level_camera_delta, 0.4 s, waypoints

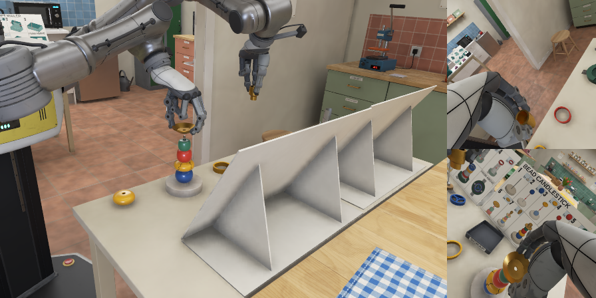R -81 294 802, 2 100 -1, 86 -2 -51, 52, tips 13 14 134, 26 82 135, 7 82 135, -11 45 62. L 99 224 952, 1 100 0, 27 0 -96, 20, tips 15 -29 134, 26 -65 136, 6 -65 135, -11 -47 60. Base. Camera 473, 2 40 92, 100 -5 0

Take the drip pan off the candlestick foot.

R495498488500500500485t500513499i499493499m500495499r500501498 L500500500500500500485t499486496i498508497m500505498r500501500 B500500500
